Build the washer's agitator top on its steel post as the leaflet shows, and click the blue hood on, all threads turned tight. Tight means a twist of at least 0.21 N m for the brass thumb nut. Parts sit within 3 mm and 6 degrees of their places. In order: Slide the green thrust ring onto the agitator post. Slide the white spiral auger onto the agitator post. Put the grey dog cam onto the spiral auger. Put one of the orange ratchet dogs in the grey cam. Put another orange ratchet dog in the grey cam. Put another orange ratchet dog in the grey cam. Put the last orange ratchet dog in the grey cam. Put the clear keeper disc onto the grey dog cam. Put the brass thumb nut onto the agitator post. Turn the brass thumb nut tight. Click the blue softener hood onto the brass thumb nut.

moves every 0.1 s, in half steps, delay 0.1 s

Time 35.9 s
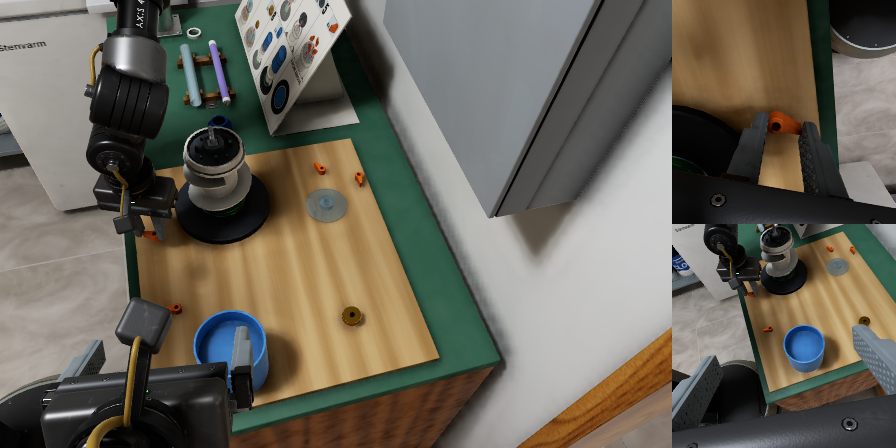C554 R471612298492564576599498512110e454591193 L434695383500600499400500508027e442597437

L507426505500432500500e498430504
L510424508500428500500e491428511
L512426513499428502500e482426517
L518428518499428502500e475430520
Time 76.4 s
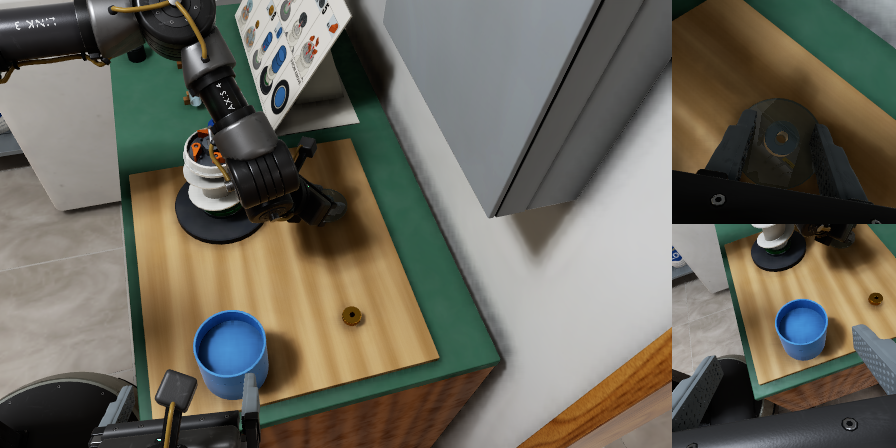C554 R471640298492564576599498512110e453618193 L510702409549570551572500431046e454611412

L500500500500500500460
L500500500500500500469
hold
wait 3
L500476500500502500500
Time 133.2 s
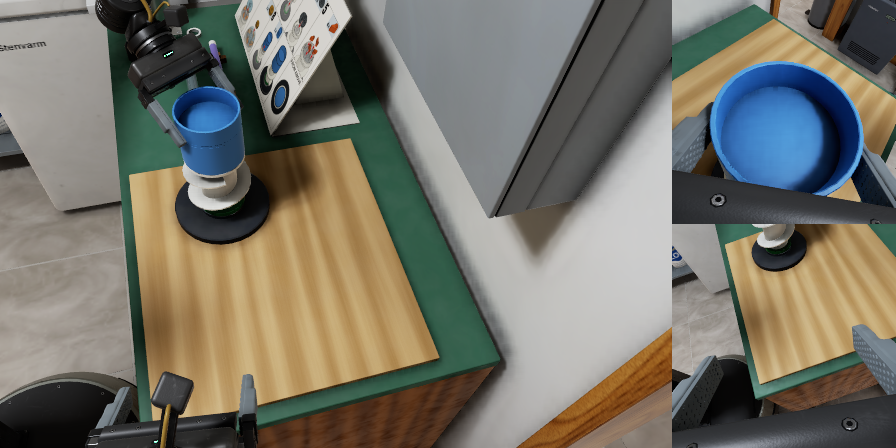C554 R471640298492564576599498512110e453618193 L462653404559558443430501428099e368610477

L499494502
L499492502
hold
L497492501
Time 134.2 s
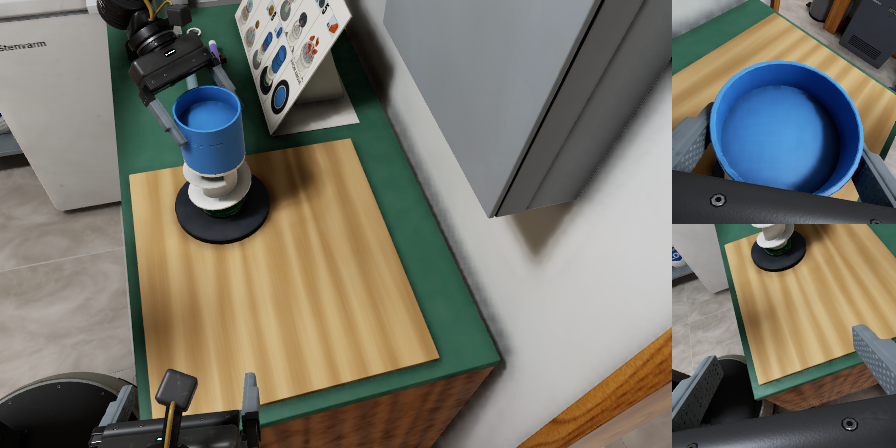C554 R471640298492564576599498512110e453618193 L462653404558560444430500428099e369609477

hold
L498498499
L497484503
L491464507
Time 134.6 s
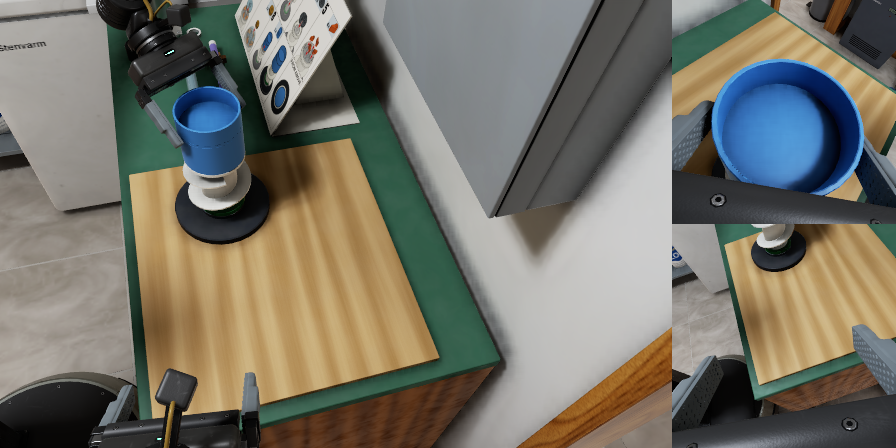C554 R471640299492565576599498512110e453618193 L462653405558560444430500428110e369609477

L484444513
L478430521
L467432532
L457440543
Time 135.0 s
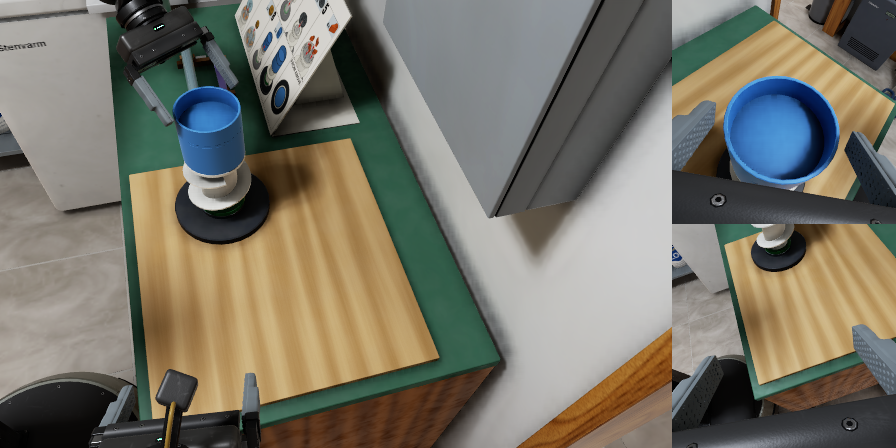C554 R471640298492564576599498512110e453618193 L459642407558560444430500428110e365609477

L450460549
Re499500502 L450478549e450538497
L460490540e462534493
L472496527e476526495
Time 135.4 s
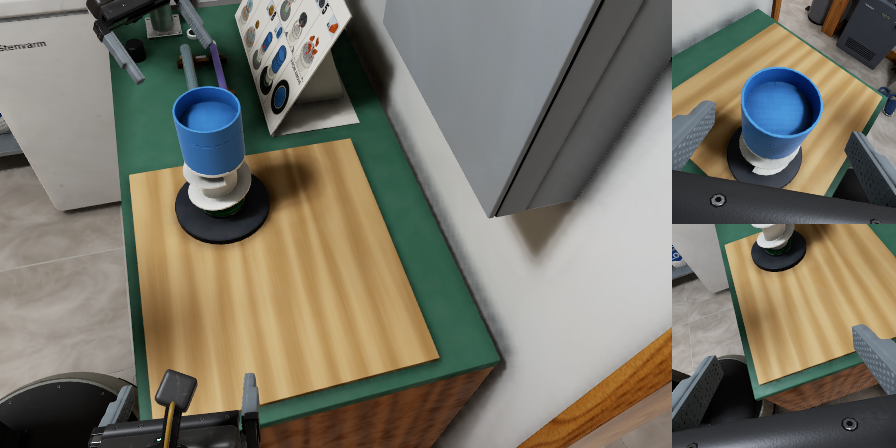C554 R471640298492564576599498512110e453618193 L449633417558560444431500428110e353614476

L486498514e485512494
L497500503500500500500
hold
hold
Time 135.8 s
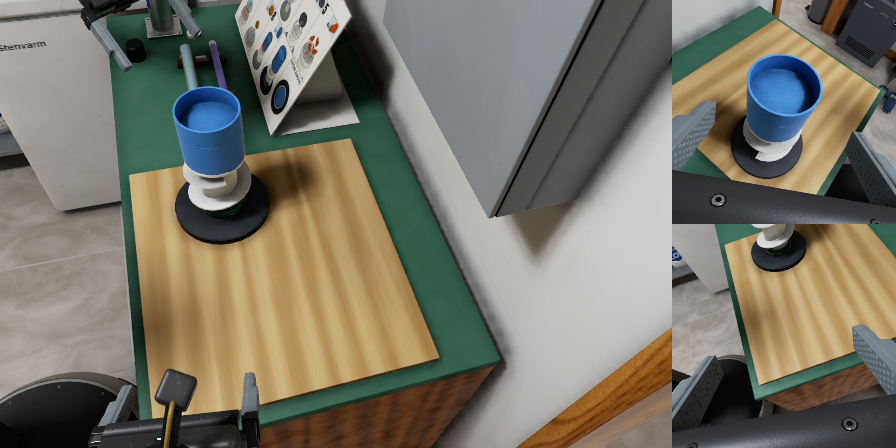C554 R471640298492564576599498512110e453617192 L445632421558559444431500428110e350618476

hold
hold
hold
hold
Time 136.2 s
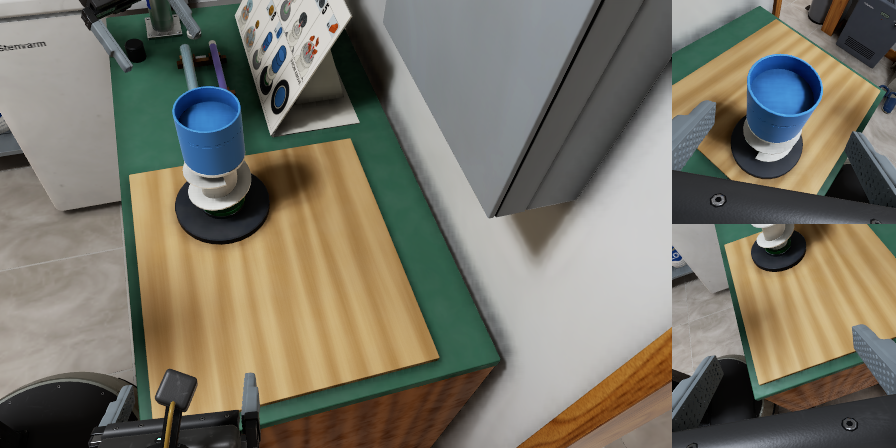C554 R471640298492565576599498512110e453617192 L445632421558559444431500428110e350618476

hold
hold
hold
hold
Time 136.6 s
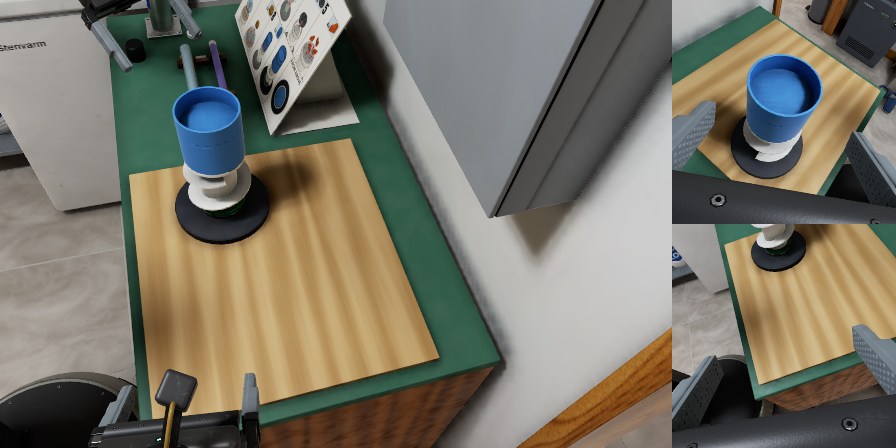C554 R471640298492564576599498512110e453617192 L445632421558559444431500428110e350618476

done
